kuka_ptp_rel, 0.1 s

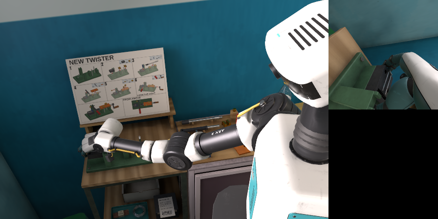R joints 45 12 42 3 -43 -37, 676 -406 68, 16 -48 -87, 94 35 -2, 78, tips 15 0 124, 24 93 126, 6 93 126, -10 40 66, -22 39 60. Torso joints 461. Base. Camera 141 368 911, 21 -78 -59, -98 -21 -7

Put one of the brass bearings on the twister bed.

PTP_REL {A1 -0.54, A2 -0.14, A3 1.73, A4 -0.27, A5 -1.18, A6 0.34}
GRIP(78.4)
